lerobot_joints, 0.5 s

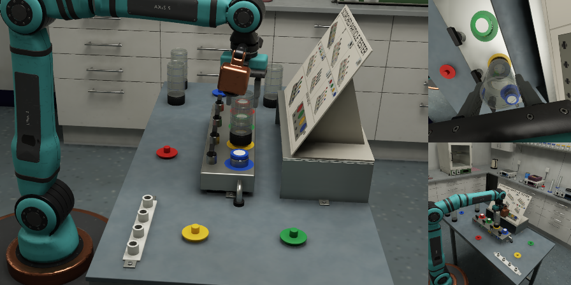R joints -25 -2 95 0 87 91, 584 239 181, 0 0 -100, 91 41 0, 57. Base. Camera 1331 -956 753, -51 74 -44, 81 58 2
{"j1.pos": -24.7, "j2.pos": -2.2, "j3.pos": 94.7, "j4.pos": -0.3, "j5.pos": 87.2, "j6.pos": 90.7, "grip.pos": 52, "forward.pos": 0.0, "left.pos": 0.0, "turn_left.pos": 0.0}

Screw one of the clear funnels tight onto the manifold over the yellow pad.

{"j1.pos": -24.8, "j2.pos": -2.1, "j3.pos": 94.6, "j4.pos": -0.3, "j5.pos": 87.5, "j6.pos": 157.8, "grip.pos": 43, "forward.pos": 0.0, "left.pos": 0.0, "turn_left.pos": 0.0}
